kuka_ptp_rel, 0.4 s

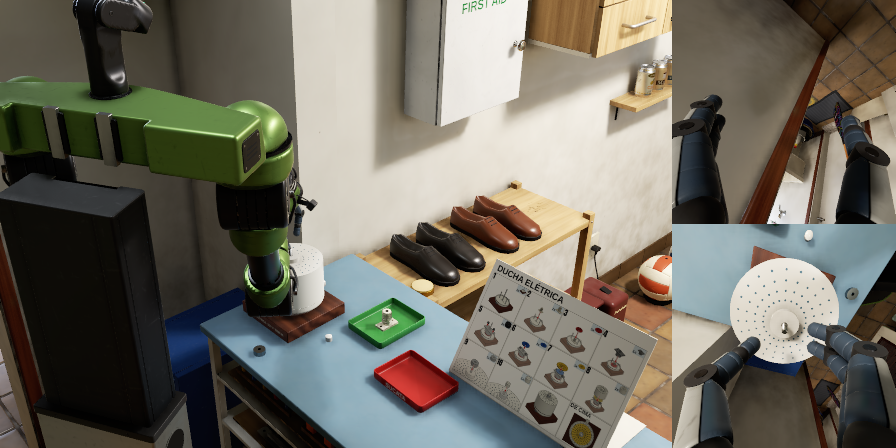R joints -21 24 97 -18 -84 -156, 620 -43 1101, 0 0 -100, -99 11 0, 52, tips 0 -35 146, 12 34 146, -12 33 147. L joints 41 36 77 -30 -114 -46, 532 686 1112, 33 34 -88, -94 6 -33, 126, tips 0 75 145, 12 -74 147, -12 -74 147. Torso joints 772. Base. Camera -994 -765 2129, 82 30 -49, 34 -94 -2

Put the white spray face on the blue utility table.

R: PTP_REL {A1 0.05, A2 -1.02, A3 -2.15, A4 -0.10, A5 3.02, A6 0.93}
R: GRIP(52.2)
